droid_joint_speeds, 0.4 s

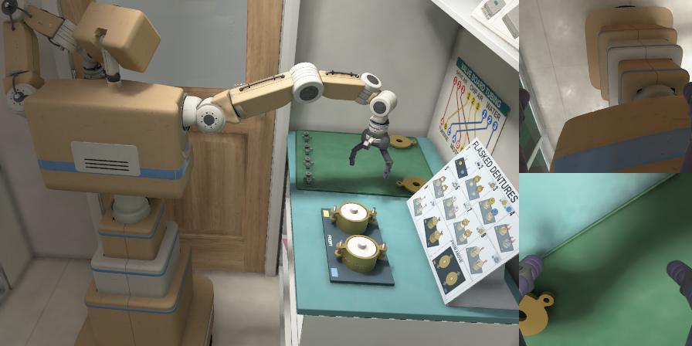R joints -10 117 -56 46 -48 65 4, 97 -795 93, -1 1 -100, 56 83 0, 105, tips 0 -61 146, 0 61 147. L joints 139 19 -80 140 -65 46 -44, 185 129 172, 0 0 -100, 0 -100 0, 126, tips 0 75 146, 0 -74 147. Torso joints 432. Base. Camera -1127 -482 895, 82 3 -57, 7 -100 4

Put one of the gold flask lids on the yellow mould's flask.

[-1.10, -0.10, 0.70, -0.47, 0.66, 0.31, 0.76, 0.16, 0.000, 0.000, 0.000, 0.000, 0.000, 0.000, 0.00, 0.00, 0.01, 0.01, 0.00, 0.00, 0.01, 0.00, 0.000, 0.000, 0.000, 0.000, 0.000, 0.000, 0.000, 0.000, 0.000, 0.000]
